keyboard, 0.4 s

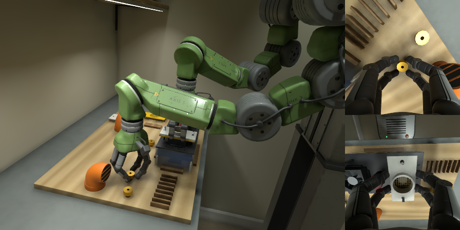R 57 339 675, -1 100 0, -20 -1 -98, 53, tips 18 -34 146, 18 35 146, -18 35 146, -18 -34 146. L -82 434 563, 0 100 0, -83 0 -55, 15, tips 18 16 146, 18 -16 146, -18 -15 147, -18 16 147. Base. Camera 473, 4 39 92, 100 -10 0

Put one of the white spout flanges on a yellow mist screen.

R> z5 thumb 0 -8 1 index 0 11 1 middle 0 12 1 ring 0 -13 1 L> x13 thumb 0 -4 0 index 0 3 0 middle 0 4 0 ring 0 -4 0
